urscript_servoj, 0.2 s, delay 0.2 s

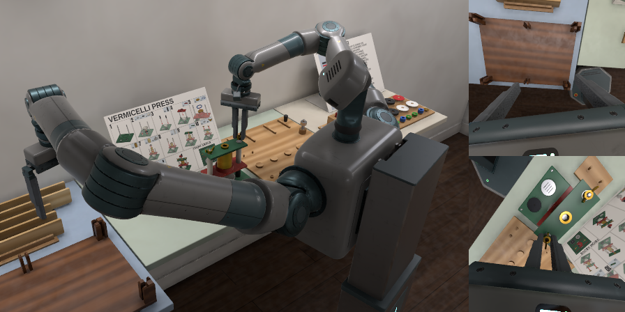R joints 114 39 -109 115 -75 80 -40, 534 -181 192, 0 0 -100, 93 36 0, 17. L joints -16 123 20 97 122 -88 17, 501 520 340, 0 0 -100, 0 -100 0, 128. Torso joints 676. Base. Camera -373 969 1080, 52 -65 -56, -77 -64 3
servoj([1.9877, 0.6887, -1.8973, 2.0137, -1.3048, 1.3897, -0.6902]) # right
rq_move(221) # right
servoj([-0.2774, 2.1496, 0.3577, 1.6961, 2.1243, -1.5283, 0.3002]) # left
rq_move(0) # left
set_torso([0.676])
set_base([0.000, 0.000, 0.0000])

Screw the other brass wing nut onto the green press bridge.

servoj([1.9761, 0.6893, -1.9017, 2.0185, -1.3192, 1.3803, -0.6856]) # right
rq_move(240) # right
set_base([0.000, 0.000, -0.0001])
